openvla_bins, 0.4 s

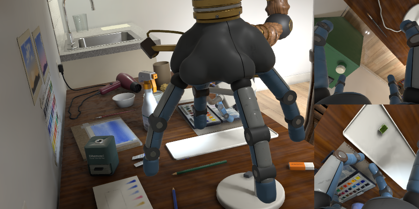R 268 38 1191, 12 93 35, -96 19 -20, 22, tips 0 -21 179, 145 0 158, 0 20 179, -146 0 158. L 98 61 498, 13 93 34, -22 -31 93, 195, tips 0 110 179, 110 0 179, 0 -110 179, -110 0 179. Base. Camera 526, -12 -93 -34

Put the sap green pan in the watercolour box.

163 147 85 127 122 124 29 128 128 128 128 128 128 128 128 128 128 128 128 128 128 128 128 128 128 255 128 128 128 128 128 128 128 128 128 128 128 128 128 128 128
